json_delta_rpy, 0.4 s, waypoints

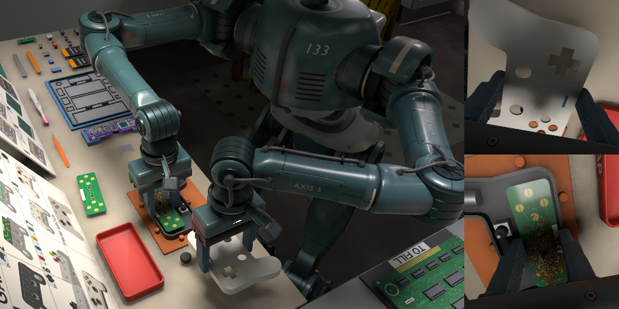R 451 -57 32, 1 0 -100, 94 -33 1, 39. L 490 138 72, 1 0 -100, 94 -33 1, 77. Base. Camera 907 441 725, -62 -45 -64, -62 78 5

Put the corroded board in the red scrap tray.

{"right": {"position": {"x": 0.0, "y": 0.0, "z": 4.5}, "rotation": {"roll": 0.1, "pitch": 0.0, "yaw": 0.0}, "grip": 0.26}, "left": {"position": {"x": 0.1, "y": 0.0, "z": 0.1}, "grip": 0.61}, "base": {"forward": -0.1, "left": -0.1, "turn_left": 0.0}}
